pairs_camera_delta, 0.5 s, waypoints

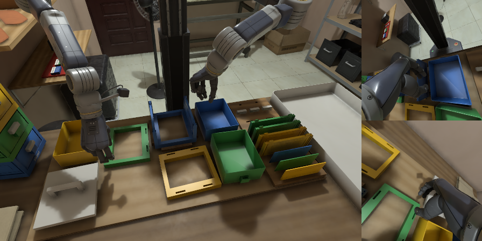R -234 96 650, -1 56 83, 18 82 -55, 34, tips 15 22 125, 24 71 125, 6 71 126, -10 40 66, -21 39 59. L 96 -84 727, 11 82 57, 59 41 -70, 23, tips 15 -28 124, 24 -65 126, 6 -66 125, -10 -41 66, -21 -39 60. Base. Camera 627, -2 -71 -70

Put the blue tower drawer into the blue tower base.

R: position x=+0 y=+0 z=+0 rotation rx=+0.0 ry=+0.0 rz=+0.0 grip=-1 thumb thumb_x=+0 thumb_y=+0 thumb_z=+0 index index_x=+0 index_y=+0 index_z=+0 middle middle_x=+0 middle_y=+0 middle_z=+0 ring ring_x=+0 ring_y=+0 ring_z=+0 little little_x=+0 little_y=+0 little_z=+0 | L: position x=+24 y=-49 z=+72 rotation rx=-3.7 ry=+17.3 rz=+12.4 grip=+1 thumb thumb_x=+0 thumb_y=+0 thumb_z=-1 index index_x=+0 index_y=+0 index_z=+0 middle middle_x=+0 middle_y=+0 middle_z=+0 ring ring_x=+0 ring_y=+0 ring_z=+0 little little_x=-1 little_y=+0 little_z=-1 | base forward=+0 left=+0 turn_left=+0.0
